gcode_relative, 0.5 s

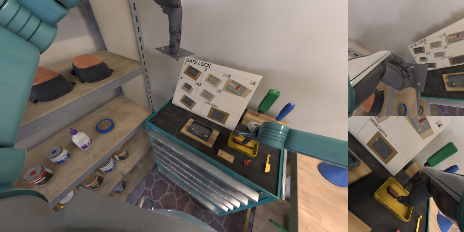R 495 -222 58, 6 -1 -100, 97 -24 6, 14, tips 15 26 124, 15 67 125, 6 43 73. L 497 126 424, 0 0 -100, -98 -18 0, 18, tips 15 -29 124, 25 -62 125, 6 -61 125. Base. Camera 108 21 542, 66 18 -73, 26 -97 0

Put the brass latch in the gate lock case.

T1 G91 G1 X-31.1 Y-37.7 Z5.3 A0.2 B0.7 C31.4 S13.9
T2 G91 G1 X0.0 Y0.0 Z0.0 A0.0 B0.0 C0.0 S3.0
